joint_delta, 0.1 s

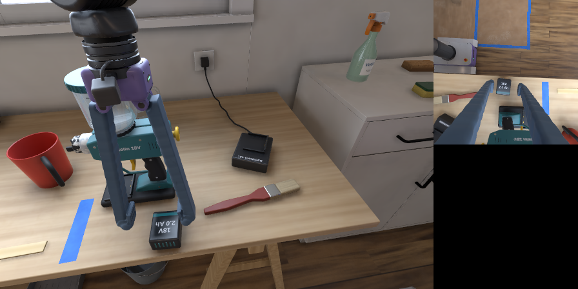R joints 26 49 91 7 42 62, 728 -307 94, 1 9 -100, 100 -7 1, 97. Torso joints 204. Camera 633 -24 500, -10 -76 -64, -99 15 -2

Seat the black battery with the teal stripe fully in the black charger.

R504506504501491495500
